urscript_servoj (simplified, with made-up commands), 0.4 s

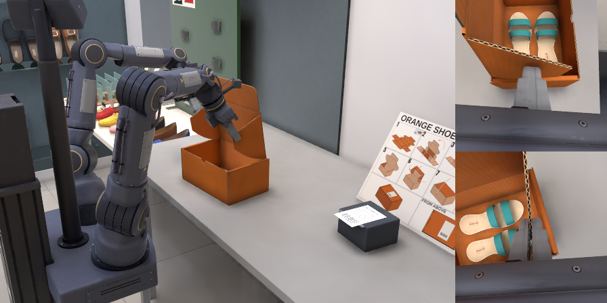R joints -42 10 -9 100 -39 61 50, 466 -109 207, 50 -6 -86, -10 -99 1, 2. L joints -31 19 -37 83 32 81 -101, 474 133 211, 6 -64 -76, -100 -1 -7, 0. Torso joints 346. Base. Camera -317 -1330 738, 49 79 -37, 85 -53 -1
right: servoj([-0.7302, 0.1716, -0.1591, 1.7370, -0.6724, 1.0619, 0.8661])
right: rq_move(249)
left: servoj([-0.5405, 0.3276, -0.6516, 1.4554, 0.5575, 1.4149, -1.7712])
left: rq_move(255)
set_torso([0.346])
set_base([0.000, 0.000, 0.0000])

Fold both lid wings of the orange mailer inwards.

right: servoj([-0.7999, 0.0540, -0.1687, 2.0764, -1.0783, 0.8160, 1.2502])
right: rq_move(254)
left: servoj([-0.5597, 0.2868, -0.6390, 1.5978, 0.5446, 1.3116, -1.8018])
left: rq_move(250)
set_base([0.000, 0.000, 0.0002])
